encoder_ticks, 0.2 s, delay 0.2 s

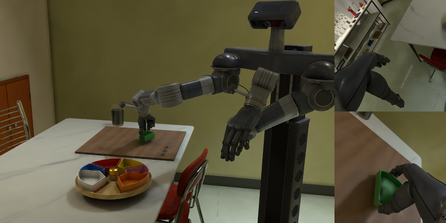R joints 13 83 105 88 -115 -51 59, 207 -614 58, 0 0 -100, -83 -55 0, 83, tips 15 -1 125, 24 97 126, 6 97 125, -10 41 60, -21 40 54. L joints -48 65 48 110 -48 -106 -30, 493 144 243, 0 0 -100, -100 -1 0, 96, tips 15 12 123, 21 -106 124, 4 -106 125, -12 -107 122, -28 -104 102. Torso joints 582. Base. Camera 1372 729 627, -68 -69 -25, -71 70 1
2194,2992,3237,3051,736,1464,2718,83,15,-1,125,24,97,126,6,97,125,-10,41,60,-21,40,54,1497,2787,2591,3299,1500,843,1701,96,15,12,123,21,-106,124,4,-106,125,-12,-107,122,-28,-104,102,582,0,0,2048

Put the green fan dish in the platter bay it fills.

2190,3015,3221,3064,723,1449,2705,68,15,16,126,23,91,127,6,86,125,-10,41,57,-21,41,52,1497,2787,2591,3299,1500,843,1701,96,15,12,123,21,-106,124,4,-106,125,-12,-107,122,-28,-104,102,582,0,0,2048
